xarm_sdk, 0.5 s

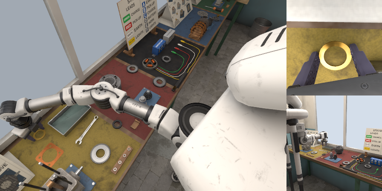R 805 389 12, 1 1 -100, 42 -91 -1, 55. Base. Camera 234 284 808, 37 -45 -81, -73 -68 5
arm.set_servo_cartesian([805.0, 389.2, 12.4, -179.5, -0.9, 24.8])
arm.set_gripper_position(426)
base.move(0.0, 0.0, 0.0)

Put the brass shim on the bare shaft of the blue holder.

arm.set_servo_cartesian([797.5, 379.8, 65.3, -178.8, -0.7, 22.9])
arm.set_gripper_position(349)
base.move(0.0, -0.1, 0.0)
